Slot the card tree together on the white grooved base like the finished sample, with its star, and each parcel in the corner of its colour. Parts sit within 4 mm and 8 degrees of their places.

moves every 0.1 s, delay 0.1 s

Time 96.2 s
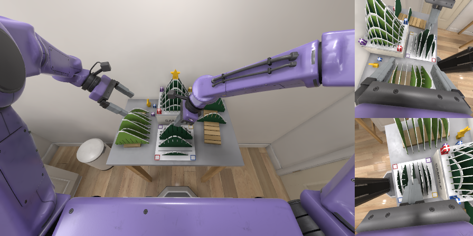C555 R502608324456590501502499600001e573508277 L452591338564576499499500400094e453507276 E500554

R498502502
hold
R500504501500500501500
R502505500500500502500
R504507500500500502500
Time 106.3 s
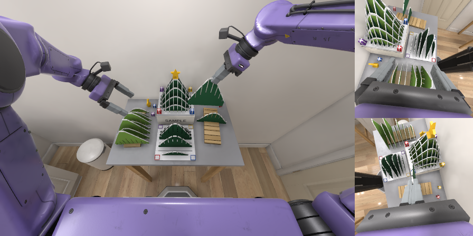C555 R535571349454589508508495600001e591508268 L452591338564576499498500400094e453507276 E500554

R452476457498497500500
R453476457498497499500
R452478456497497499500e489490483
R452485456e493494489
R453496457497498500500e498497496
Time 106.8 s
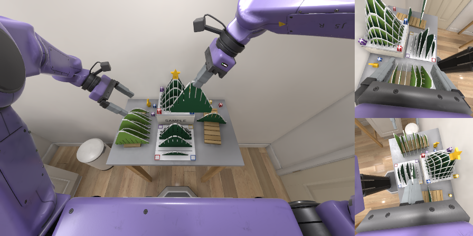C555 R515561331456590504504498600001e585502259 L452591338564576499498500400094e453507276 E500554

R460516463498498500500e498500502
R468536471498498500500e496501508
R480553482e495503513
R490562491e493504518
R497567498e493507523
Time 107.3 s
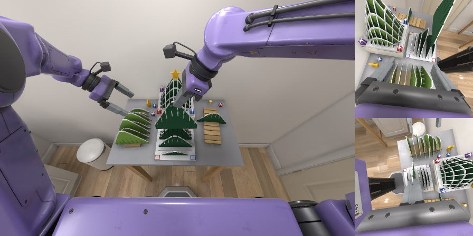C555 R502574319456590501502500600001e583502260 L452591338564576499499500400094e453507276 E500554

R500567500
R501563500
R501555500
R500544499
R500532499
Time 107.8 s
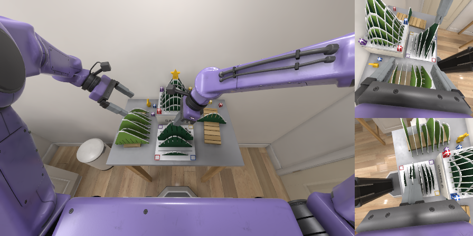C555 R501603319456590500502500600001e578507273 L452591338564576499499500400094e453507276 E500554

R500518500
hold
R501501500
hold
hold
